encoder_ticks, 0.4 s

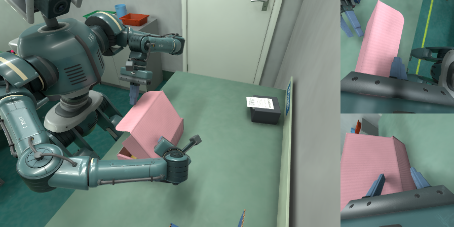R joints 77 30 -93 64 140 -80 -54, 478 -66 120, -44 69 -58, 81 3 -58, 70. L joints 69 33 -64 134 85 -83 8, 296 3 222, 0 -49 -87, -100 -4 3, 0. Torso joints 381. Base. Camera 700 -461 676, -35 66 -66, 90 42 -6
2926,2384,985,2781,3640,1142,1436,70,2839,2427,1325,3567,3011,1105,2142,0,381,0,0,2048

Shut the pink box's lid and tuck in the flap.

2898,2349,985,2772,3657,1139,1486,70,2782,2423,1261,3581,2954,1117,2154,0,381,0,0,2048
